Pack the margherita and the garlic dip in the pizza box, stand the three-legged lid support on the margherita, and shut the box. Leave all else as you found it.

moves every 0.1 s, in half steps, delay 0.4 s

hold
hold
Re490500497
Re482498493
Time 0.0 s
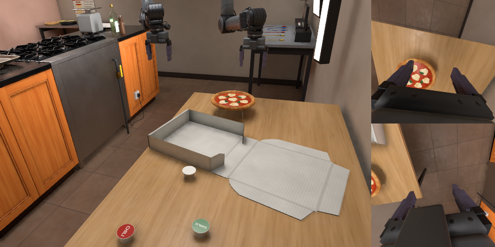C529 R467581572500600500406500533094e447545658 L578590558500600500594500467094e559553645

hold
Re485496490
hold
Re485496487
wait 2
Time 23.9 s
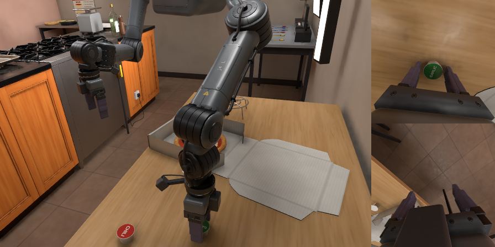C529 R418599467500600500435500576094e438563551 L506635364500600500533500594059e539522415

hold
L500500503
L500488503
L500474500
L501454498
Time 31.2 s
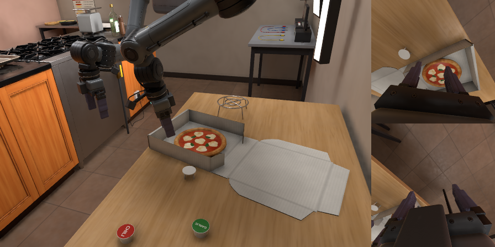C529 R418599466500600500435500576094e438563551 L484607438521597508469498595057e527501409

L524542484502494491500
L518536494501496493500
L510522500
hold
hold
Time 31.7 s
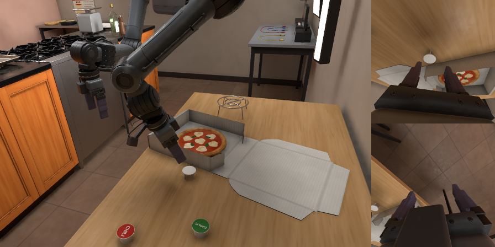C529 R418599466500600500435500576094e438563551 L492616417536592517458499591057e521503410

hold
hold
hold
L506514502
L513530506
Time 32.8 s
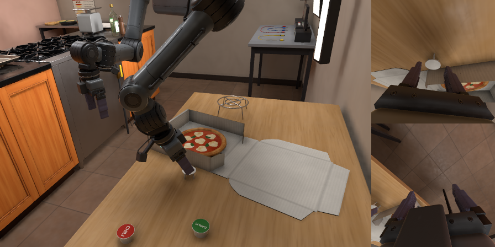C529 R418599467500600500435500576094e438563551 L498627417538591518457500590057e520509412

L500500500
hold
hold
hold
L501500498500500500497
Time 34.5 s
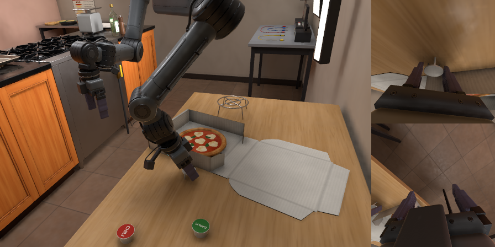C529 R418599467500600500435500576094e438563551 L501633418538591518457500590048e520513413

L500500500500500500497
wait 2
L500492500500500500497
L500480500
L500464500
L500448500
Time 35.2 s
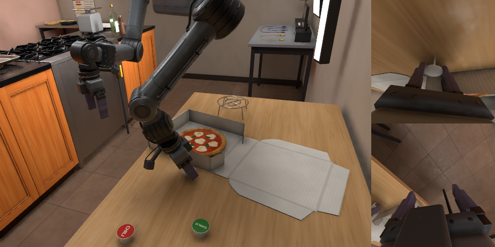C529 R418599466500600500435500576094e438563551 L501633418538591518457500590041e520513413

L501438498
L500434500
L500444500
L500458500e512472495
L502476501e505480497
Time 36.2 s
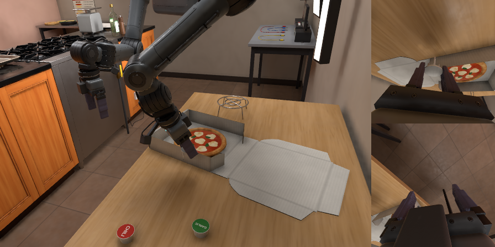C529 R418599466500600500435500576094e438563551 L501612418538591518457500590041e529500409

L501464511500486500500
L503456521500478500500e525468495
L508458538501472498500e531466497
L512458564502464501500
L518464588500454500500
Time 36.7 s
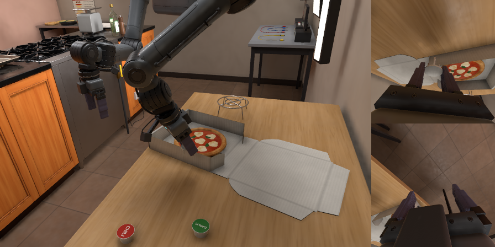C529 R418599467500600500435500576094e438563551 L501609419537591519454500589041e530499408

L524476606501446498500
L524490616501442498500
L522506617500442500500
L520520610502444501500
L517532586502452501500
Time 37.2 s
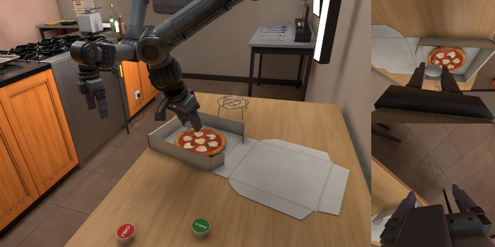C529 R418600466500600500435500576094e438563551 L504598436528591531426500567041e542494408

L510542560500462500500
L505554538500470500500
L504564524502476501500
L502572510502486501500
L500576503
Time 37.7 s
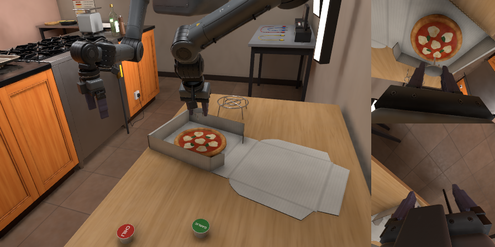C529 R418600467500600500435500576094e438563551 L510603464510591541403500523041e559499412

L499568502
L500554500e473522498
L501540498
L500528497
L500514500
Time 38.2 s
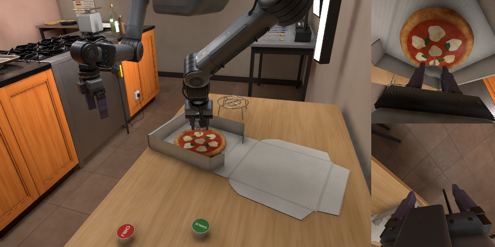C529 R418599466500600500435500576094e438563551 L511622469504590543400500509041e557508413

L500502500500500500517
hold
hold
hold
hold
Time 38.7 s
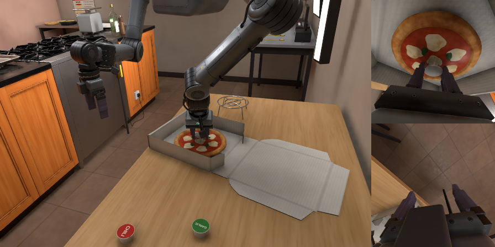C529 R418599467500600500435500576094e438563551 L511630469504590543400500509041e552513413

hold
hold
hold
L500500500500500500497
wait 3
L500500500500500500497
hold
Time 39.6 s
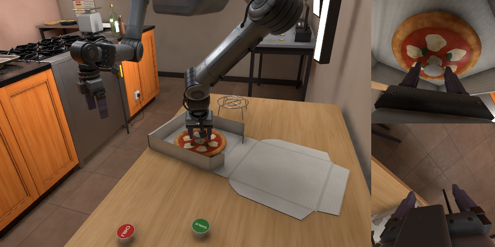C529 R418599466500600500435500576094e438563551 L511630469504590543400500509058e552512413

L500500500500500500497
hold
L500500500500500500497
hold
L500500500500500500497
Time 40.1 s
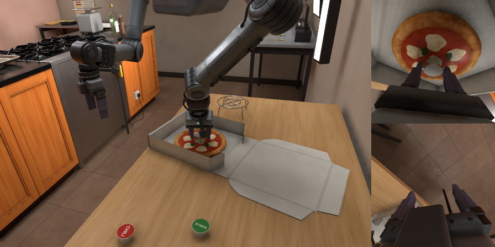C529 R418599466500600500435500576094e438563551 L511630469504590543400500509049e552512413

hold
L500500500500500500497
hold
L500494500
L500480500500500500497
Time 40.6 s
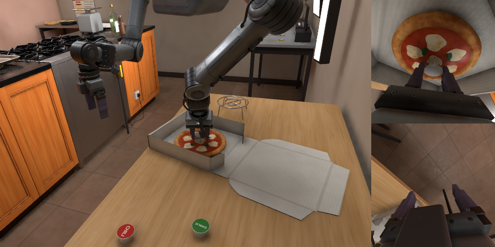C529 R418599466500600500435500576094e438563551 L511630469504590543400500509042e552512413

L498464499
L500448500
L500438500
L500436500
L500444500
L500458500500500500500
L502474501
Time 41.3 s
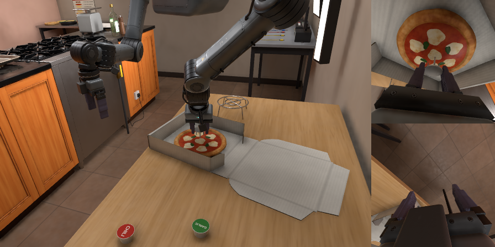C529 R418599466500600500435500576094e438563551 L511622469504590542400500509041e556508413

hold
hold
hold
L495502481500512500500
L492502457500526500500
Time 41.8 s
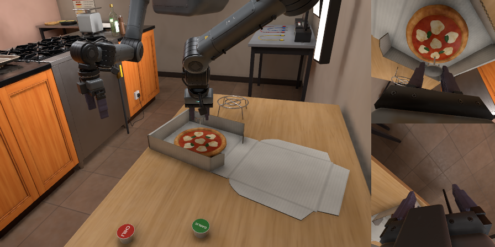C529 R418600466500600500435500576094e438563551 L511609469503591542400500509041e563502413

R498500499 L484504432500540500500
L483506414500552500500e434492482
L481506404500558500500e424486482
L479506400498560499500
L479508400498560499500
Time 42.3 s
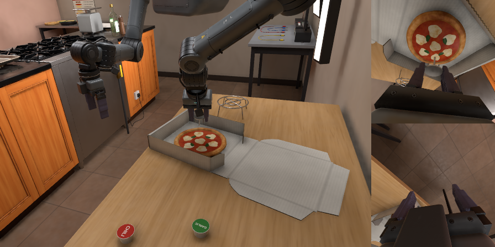C529 R418600467500600500435500576094e438563551 L510609464508591542402500518041e560502412

L479510400500560500500
L479516403500558500500
L482530412498552499500
L489554441498534499500
L496574473499518502500
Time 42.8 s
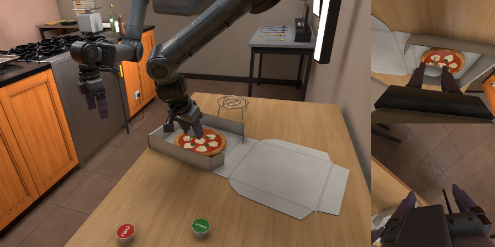C529 R418600466500600500435500576094e438563551 L504611438528591532425500567041e540500408

L501574493
L500560500
L500542500
L500530500
L502516501
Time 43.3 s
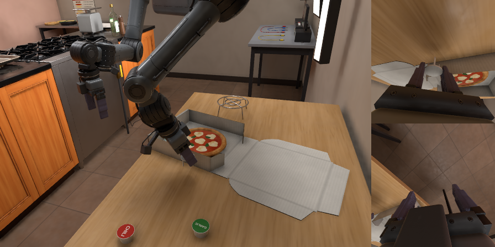C529 R418600466500600500435500576094e438563551 L500622418538590519457500590041e523505410

L500504500500500500517
hold
L500500500
hold
hold
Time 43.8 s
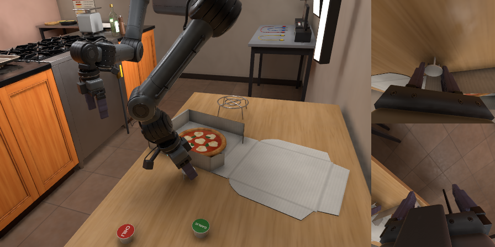C529 R418600467500600500435500576094e438563551 L500633419538591518457500590041e519512413

hold
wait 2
L493482496
L484460492
L473438486e498458490
L469426484e498452490
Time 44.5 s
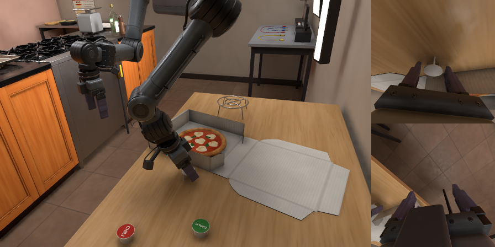C529 R418600466500600500435500576094e438563551 L500633418538591518457500590058e519512413

L474428484499504502500e503454490
L487440481499510504500
L502450463501520511500
L515458437502530517500
L527470408498538522500
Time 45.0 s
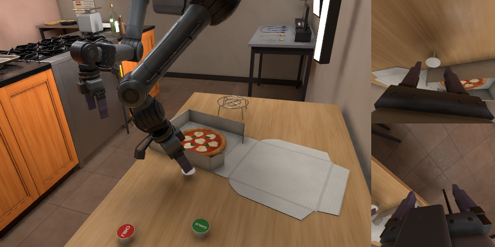C529 R418600466500600500435500576094e438563551 L495621416538591518457500590058e519504411

L532484392498542524500e572480495
L534498383500544526500e571502499
L534510383498542524500e560514503
L531524393496540523500
L527534408498538522500
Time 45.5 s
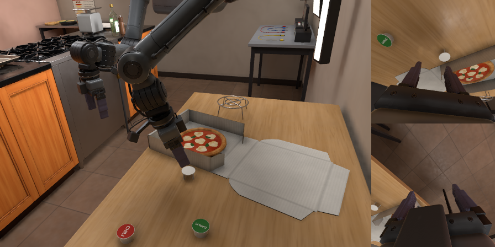C529 R418600466500600500435500576094e438563551 L496607401529595510479496598058e530493408

L518542434499532517500
L510546456499524514500
L504546477498516512500
L500540490499512507500e501534506
L501522496e502522504
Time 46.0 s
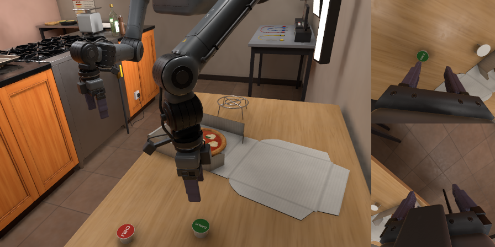C529 R418600466500600500435500576094e438563551 L505611371509600501519497598058e543495408

L501506498
hold
hold
hold
hold
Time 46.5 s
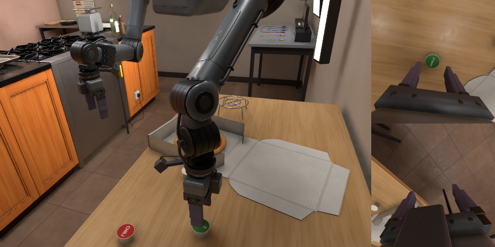C529 R418600467500600500435500576094e438563551 L507622365500600500534500594058e542503409

L500518500
L499534502
L497544503
L497548500
L498546499
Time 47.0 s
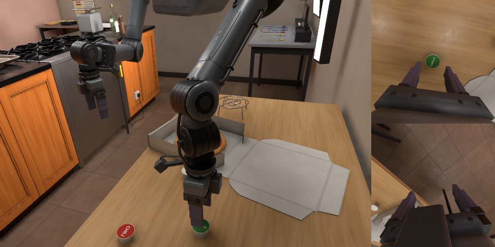C529 R418600466500600500435500576094e438563551 L507622364500600500533500594058e542503409

L498536499
L500518500
hold
L501500498
hold
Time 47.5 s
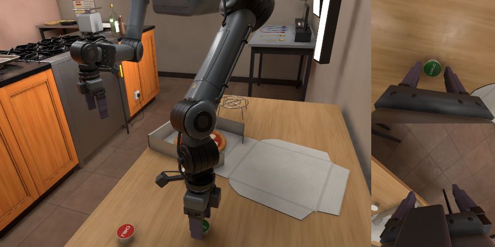C529 R418600466500600500435500576094e438563551 L506633365500600500533500594058e535511411

L500500500500500500497
hold
hold
hold
L500500500500500500497
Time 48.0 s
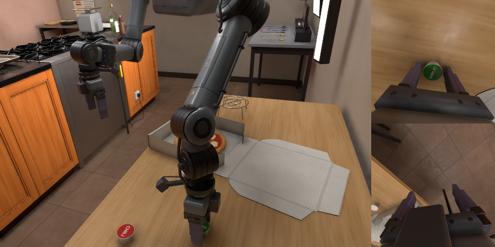C529 R418600467500600500435500576094e438563551 L506636365500600500533500594058e534513411

hold
L500500500500500500497
hold
L500500500500500500497
hold
L500500500500500500497
